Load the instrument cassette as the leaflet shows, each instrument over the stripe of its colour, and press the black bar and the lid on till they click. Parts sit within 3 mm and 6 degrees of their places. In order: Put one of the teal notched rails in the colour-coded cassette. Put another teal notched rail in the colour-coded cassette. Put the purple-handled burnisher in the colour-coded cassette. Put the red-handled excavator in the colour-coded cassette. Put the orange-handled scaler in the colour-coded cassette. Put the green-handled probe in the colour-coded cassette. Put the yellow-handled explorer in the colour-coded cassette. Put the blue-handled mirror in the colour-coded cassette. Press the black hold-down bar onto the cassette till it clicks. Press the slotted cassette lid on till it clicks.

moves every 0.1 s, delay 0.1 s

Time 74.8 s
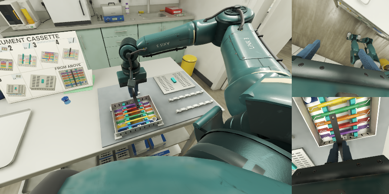C546 R489594337498600503405500468013e562521340 L382533223500600499582501558110e407492153 E465546

R503509469e497500501
R501513483500500500500e494502501
R500509493e497503501
hold
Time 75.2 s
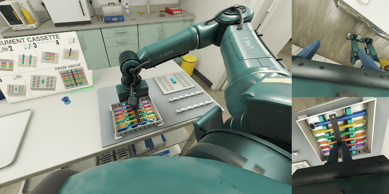C546 R489598328498600504405500468013e560521340 L382533223500600499582501558110e407492153 E465546

R500500500
hold
R500501500
R500504501
R501507501
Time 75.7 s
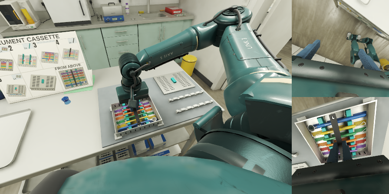C546 R489598328498600504405500468013e560522341 L382533223500600499582501558110e407492153 E465546

R501509500
R501509499499500500500
R500509499498500500500
R499509500497500499500
